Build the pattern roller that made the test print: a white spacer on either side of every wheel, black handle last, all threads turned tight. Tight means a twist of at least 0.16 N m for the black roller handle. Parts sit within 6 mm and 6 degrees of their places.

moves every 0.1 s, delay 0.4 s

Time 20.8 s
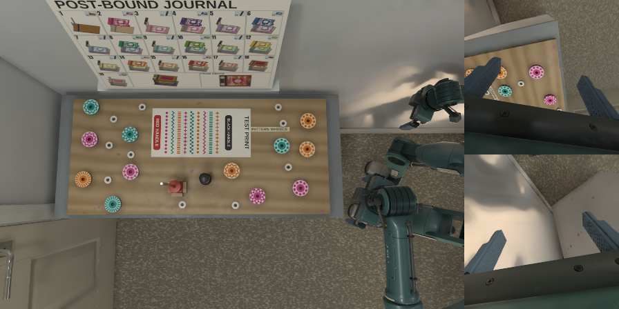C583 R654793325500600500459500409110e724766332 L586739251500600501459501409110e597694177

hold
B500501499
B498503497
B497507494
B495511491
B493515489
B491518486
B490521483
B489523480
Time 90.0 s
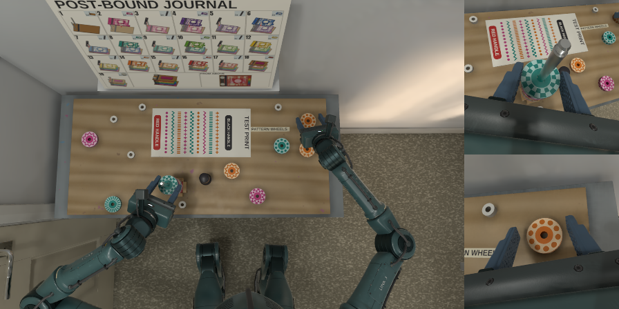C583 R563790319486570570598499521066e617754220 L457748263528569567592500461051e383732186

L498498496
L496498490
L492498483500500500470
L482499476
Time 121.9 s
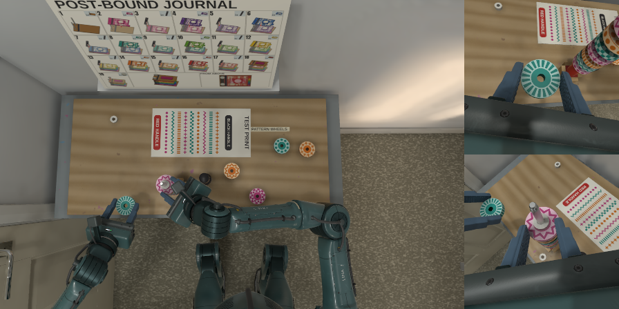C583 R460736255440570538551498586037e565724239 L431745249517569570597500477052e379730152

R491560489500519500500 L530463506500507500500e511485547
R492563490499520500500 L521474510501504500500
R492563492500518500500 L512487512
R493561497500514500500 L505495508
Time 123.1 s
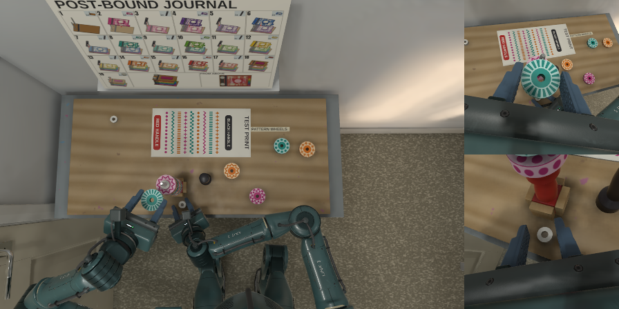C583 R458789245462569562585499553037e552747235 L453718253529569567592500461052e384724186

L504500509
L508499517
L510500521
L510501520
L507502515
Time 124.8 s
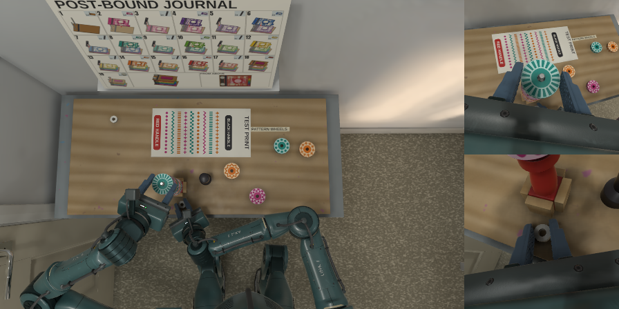C583 R458793246462569562585500553022e551750235 L457729263529569567592500461052e386727192

R500492500 L499499500
R499483500 L499498499
R500474500 L498498496
R501465500500499500500 L496498490
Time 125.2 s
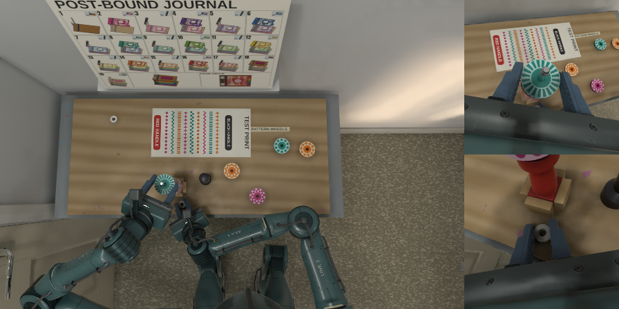C583 R458792246462569562585500553022e551749235 L457733263529569567592500461065e385729190

R502460501500498500500 L492498484500500500470
R503457501500497500500 L484500476
R503456502500496500500 L476504472500498500500
R504456502500495500500 L467516484500495500500
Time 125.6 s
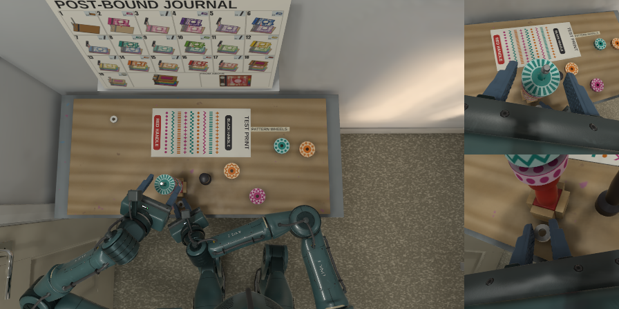C583 R458783246462569562585499553022e552744236 L456732261529569567592500461067e384729189

R506456503500494500500 L461529500499492500500
R507457503500493500500 L457538514499491500500
R508457503500492500500 L456539522500490500500
R508457503500491500500 L458538530500489500500
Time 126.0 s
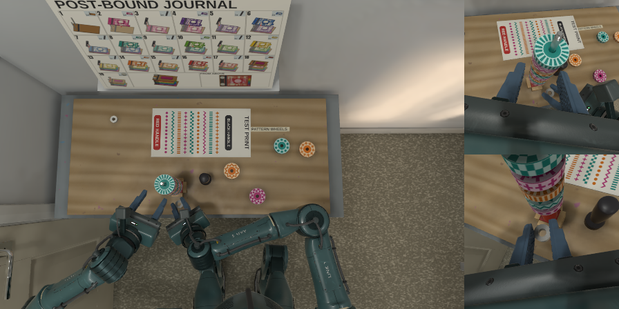C583 R460765247459569559582499558022e555735238 L447735252526568568593500464037e380730172

R509457504500491500500 L461536538500488500500
R508458504500491500500 L467531546500488500500
R508458504500491500500 L472527552500489500500
R508459504500491500500 L475524556500489500500e506509543
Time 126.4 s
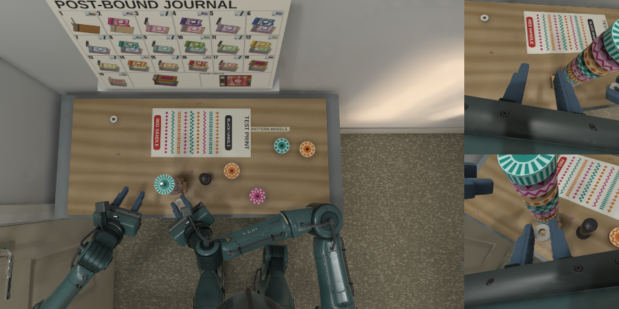C583 R464744248452569553573499568022e561726238 L426753262515569571598500480037e379731161

R506461504500491500500 L477523557501489500500
R500468506500491500500 L478520558501489501500
R494478509500492500500 L478522558500489500500
R486489512500492500500 L478523558500489500500
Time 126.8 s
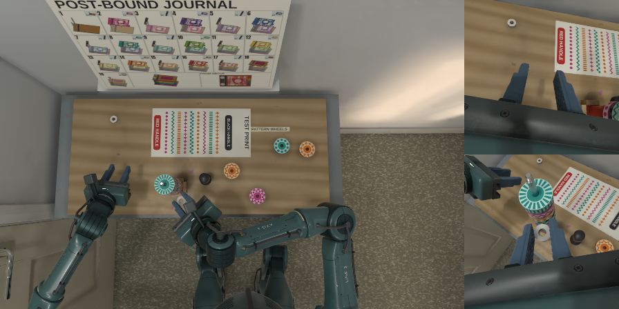C583 R467729250447570548565498576022e566719238 L415763281505570572600499494037e380734174

R482497512500493501500 L479524556501489500500
R484501510500495501500 L484530548501491500500
R490502506 L489536537500494500500e523511532
R495502503500499500500 L495531522
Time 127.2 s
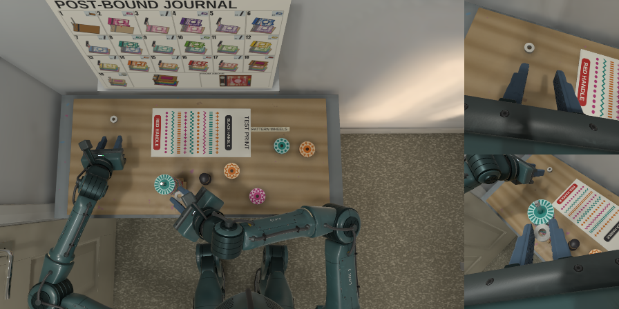C583 R463719254441571539554498584022e564715237 L403774307492569572599500511037e387740193

L499520512
L501510505
L501504502
hold
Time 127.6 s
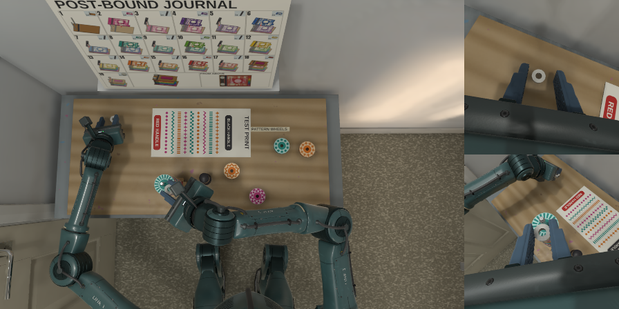C583 R459720257439570537551498586021e560716237 L398787320487569571598500518037e395744206

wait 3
L501499500
L501499500
hold
hold
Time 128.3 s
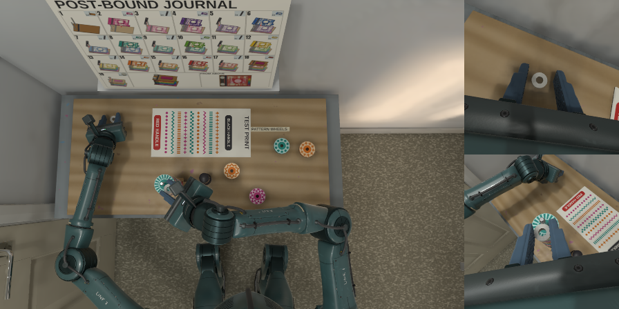C583 R459720256439570537551498586021e560716237 L399789321487569571598500518037e396746208

R493500504
R486500509
R485501509 L500500500
R490503506
R495505503
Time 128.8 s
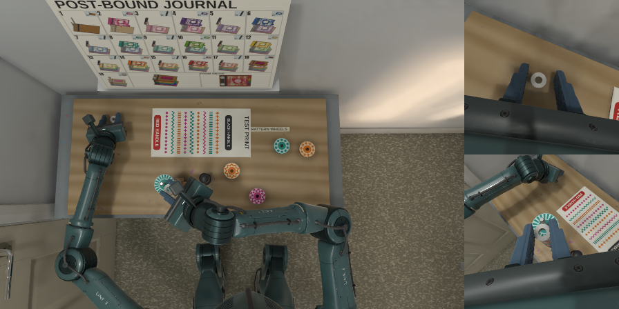C583 R459720257439570537551499586021e560716237 L399789321487569571598500518037e396746208

R498507501
R500510500
R500513500
R500519500
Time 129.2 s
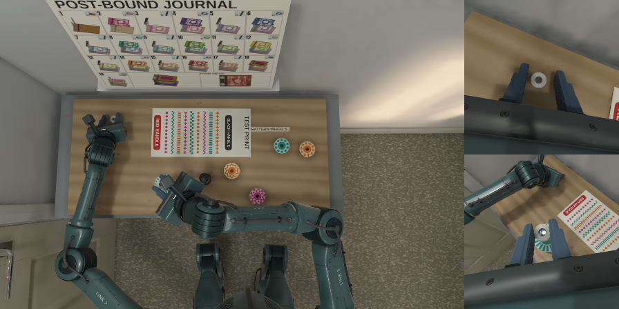C583 R454721260439570537551498586021e555716236 L399789321487569571598500518037e396746208

R500523500
R500518500
R500511500500500500515
R500503500
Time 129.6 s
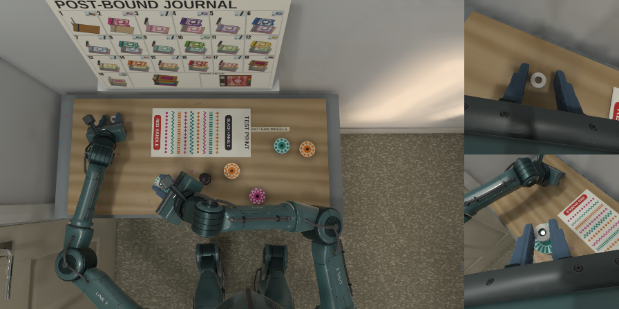C583 R454725260439570537551498586021e556719237 L399789321487569571598500518037e396746207

R501499500
R502498499
R504498497
R509498494
